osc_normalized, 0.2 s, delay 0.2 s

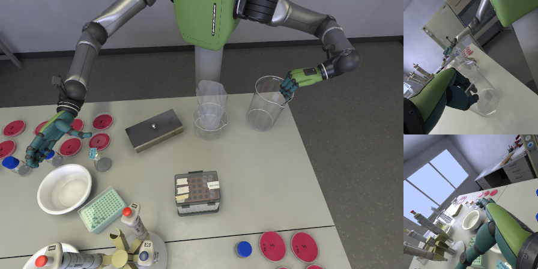R 814 -110 228, 49 85 -18, 87 -50 1, 96, tips 15 -36 106, 21 130 107, 4 131 108, -13 131 104, -30 123 85. L 220 425 161, 15 -27 -95, -43 85 -31, 1, tips 20 -35 124, 23 -53 126, 4 -48 122, -12 -47 121, -26 -52 110. Camera 891 366 783, -47 -21 -86, -42 91 1

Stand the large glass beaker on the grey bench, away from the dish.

[0.000, 0.000, 0.000, 0.000, 0.000, 0.000, -1.00, 0.000, 0.000, 0.000, 0.000, 0.000, 0.000, 0.000, 0.000, 0.000, 0.000, 0.000, 0.000, 0.000, 0.000, 0.000, 0.000, 0.000, 0.000, 0.000, 0.000, 0.000, 0.53, -0.018, 0.056, 0.005, 0.002, -0.075, -0.012, 0.000, -0.079, 0.012, 0.000, -0.117, 0.005, -0.023, -0.115, 0.000]
